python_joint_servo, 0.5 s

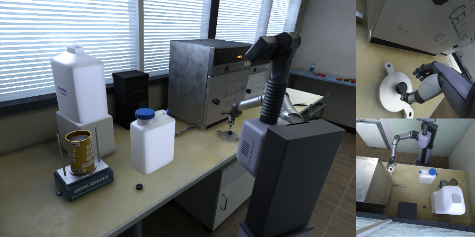R joints 107 35 39 69 -102 -42 79, 650 -279 95, 0 1 -100, 86 -51 0, 52, tips 13 6 105, 18 70 105, 3 71 105, -10 71 102. Torso joints 740. Base. Camera -533 596 769, 84 -34 -41, -35 -93 5
arm.servo_j([1.859, 0.604, 0.689, 1.208, -1.785, -0.735, 1.382])
arm.gripper.move(0.052)
arm.move_thumb(0.013, 0.006, 0.105)
arm.move_index(0.018, 0.070, 0.105)
arm.move_middle(0.003, 0.071, 0.105)
arm.move_ring(-0.010, 0.071, 0.102)
torso.move(0.740)
base.move(0.000, 0.000, 0.000)

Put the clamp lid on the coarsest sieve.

arm.servo_j([1.834, 0.605, 0.688, 1.189, -1.797, -0.728, 1.401])
arm.gripper.move(0.049)
arm.move_thumb(0.013, 0.008, 0.105)
arm.move_index(0.018, 0.071, 0.105)
